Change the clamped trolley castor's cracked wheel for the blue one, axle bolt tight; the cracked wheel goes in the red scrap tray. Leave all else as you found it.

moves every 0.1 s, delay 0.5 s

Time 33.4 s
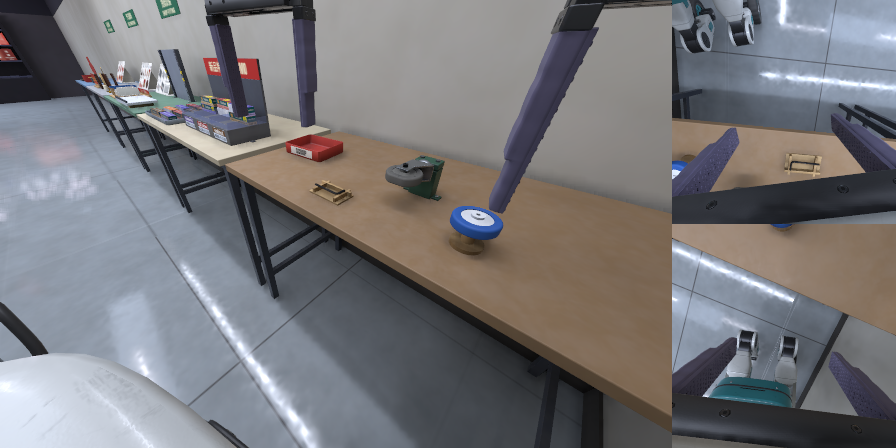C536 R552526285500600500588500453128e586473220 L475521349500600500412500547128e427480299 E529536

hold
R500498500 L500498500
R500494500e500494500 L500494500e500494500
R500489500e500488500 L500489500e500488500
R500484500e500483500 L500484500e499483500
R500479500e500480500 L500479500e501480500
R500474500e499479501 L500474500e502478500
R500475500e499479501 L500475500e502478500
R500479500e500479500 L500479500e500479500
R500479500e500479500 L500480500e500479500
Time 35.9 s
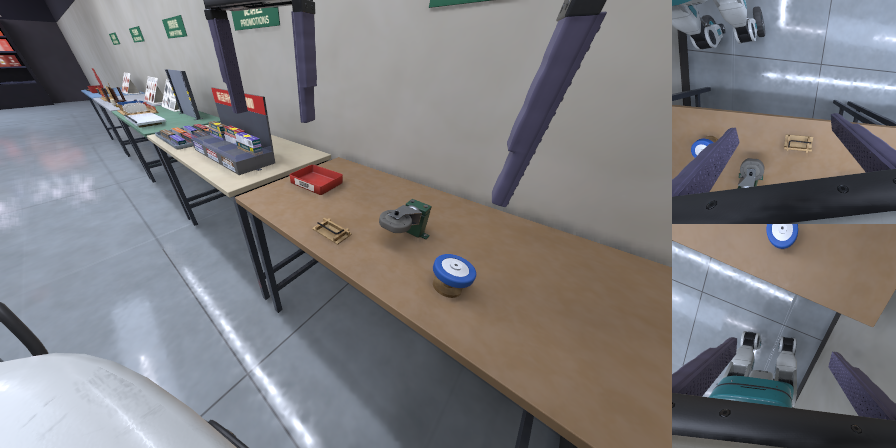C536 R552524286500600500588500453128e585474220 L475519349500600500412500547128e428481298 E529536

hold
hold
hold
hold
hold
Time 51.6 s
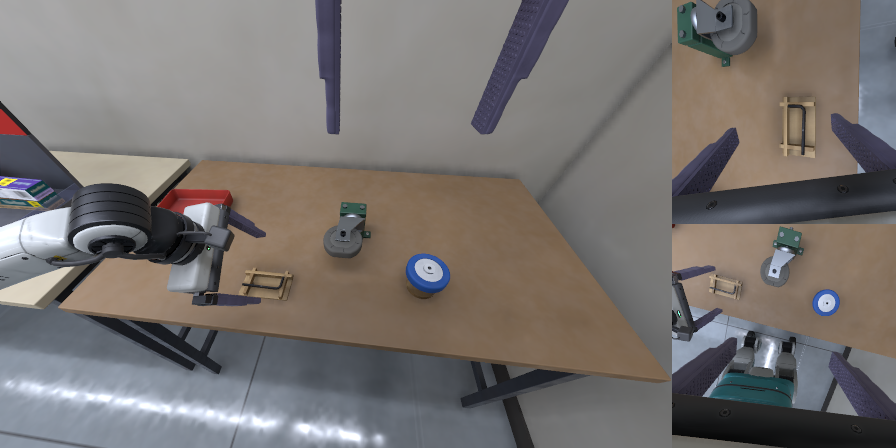C546 R518523304500600500600500502128e580470263 L459603318525589538504539408128e376553260 E500546

L496499502503501504500
L498499502502500503500
hold
hold
hold
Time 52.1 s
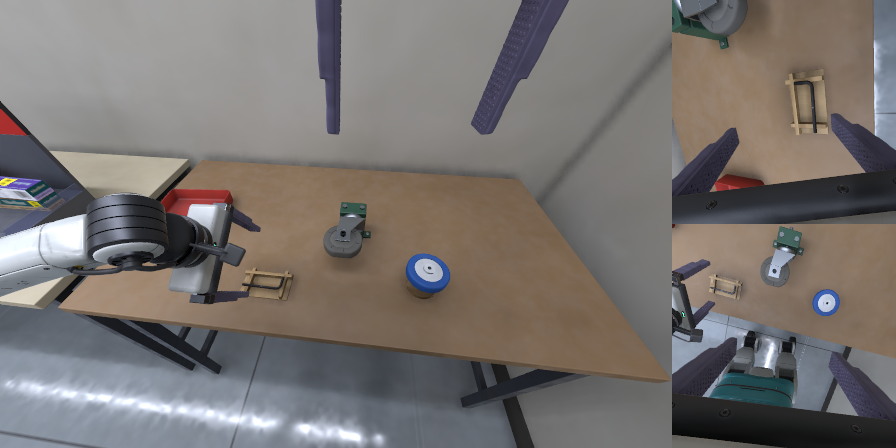C546 R518523304500600500600500502128e580470263 L454603322510588547492548413128e378554264 E500546

L499502499500500500460
L499504498500500500460
L500506497500500500460
L500509495
L499512493500500500460
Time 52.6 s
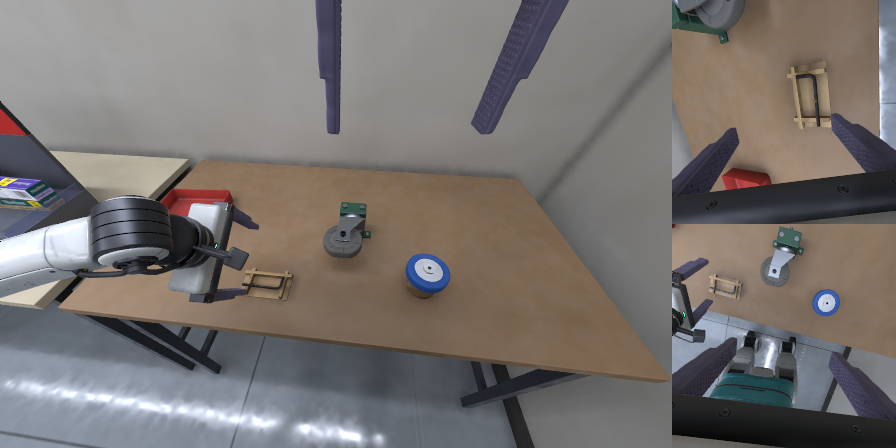C546 R518523304500600500600500502128e580470263 L453602323506587550490550414128e379554265 E500546

L499513492500501500460
L499514492500501500460
L499515493500500500466e497501495
L499516494
L499517496
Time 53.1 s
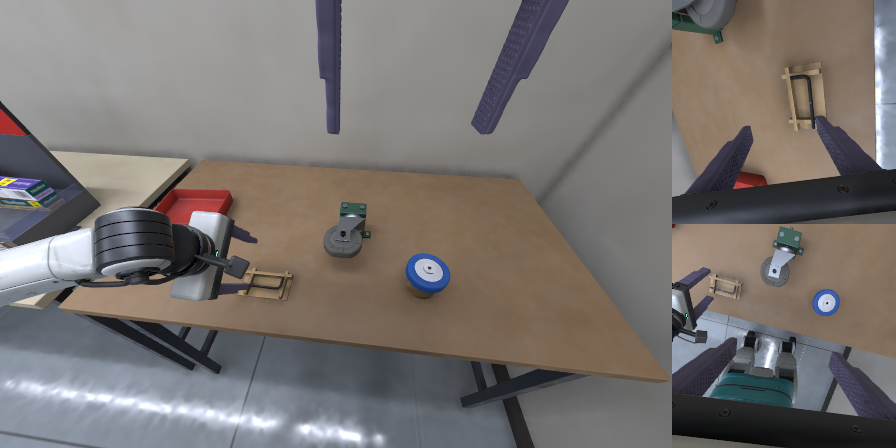C546 R518523304500600500600500502128e580470263 L453606321506587550490550414080e378555264 E500546

L500519498
L500520500
L500518502
L501515503
L501511504
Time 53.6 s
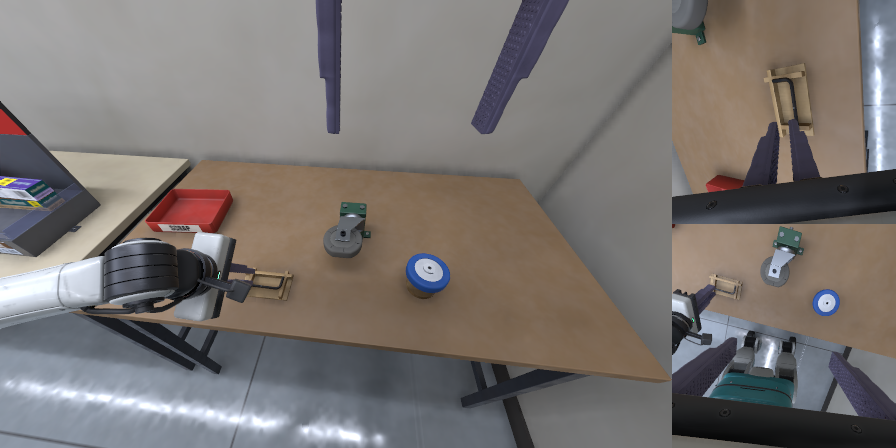C546 R518522304500600500600500502128e580470263 L452614317506587550489550414014e377556261 E500546

L501508503
L500505502
L500503502
hold
hold
